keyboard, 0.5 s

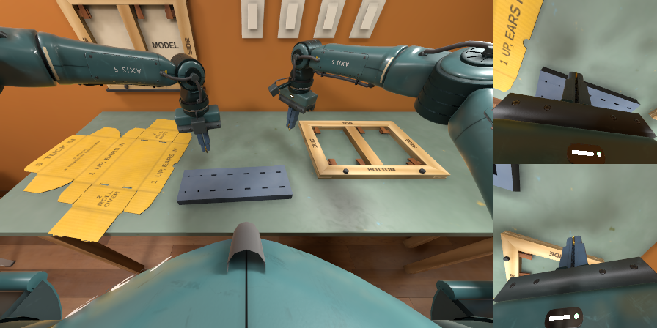R 156 327 495, 0 100 1, -55 0 84, 3. L -126 333 384, 1 100 -1, 97 0 22, 3. Base. Head 0 47. Camera 1217, 0 73 68, 100 0 0

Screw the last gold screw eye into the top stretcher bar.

R> x3 L> d19 r2 w50 q39 x2
